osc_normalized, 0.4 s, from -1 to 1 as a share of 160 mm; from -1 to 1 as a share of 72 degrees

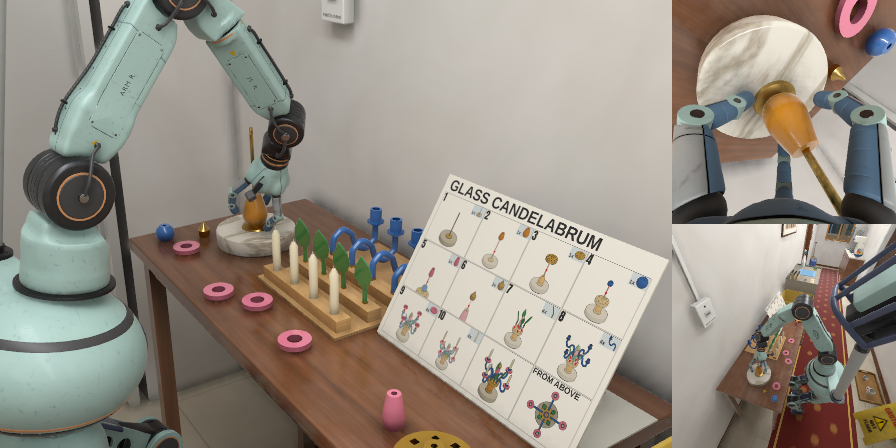R 406 73 77, 2 48 -88, 6 88 48, 75, tips 0 -45 146, 39 23 147, -40 23 147. Base. Camera -538 -1146 669, 65 66 -38, 71 -70 -1

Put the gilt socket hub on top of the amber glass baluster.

[-0.016, -0.183, 0.328, 0.000, 0.000, 0.000, 0.03, 0.000, 0.039, 0.000, -0.031, -0.023, 0.000, 0.031, -0.023, 0.001, 0.000, 0.000, 0.000]
